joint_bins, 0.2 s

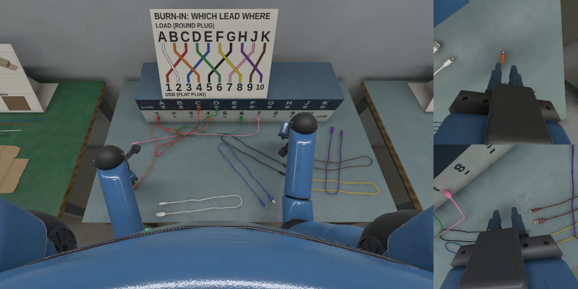R joints 7 2 113 -6 -94 14, 508 -291 91, 34 -15 -93, -39 -92 0, 26. L joints 19 -14 127 -9 -110 121, 326 333 70, 1 16 -99, 61 78 13, 21. Torso joints 696. Base. Head 0 62. Camera 95 1 803, 47 0 -88, 0 -100 0

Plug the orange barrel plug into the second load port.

128 128 128 128 128 128 71 137 130 126 129 129 119 56 128 128 119 128 128 128
